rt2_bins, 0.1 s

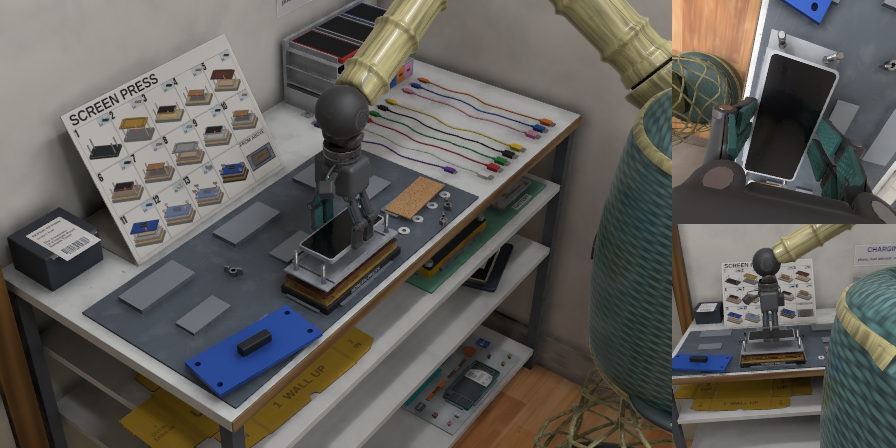R 618 108 108, 0 0 -100, 97 -24 0, 75. Base. Camera 80 1346 1107, 33 -74 -59, -91 -40 0

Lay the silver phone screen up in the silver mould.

0 128 128 123 128 128 128 107 128 128 128
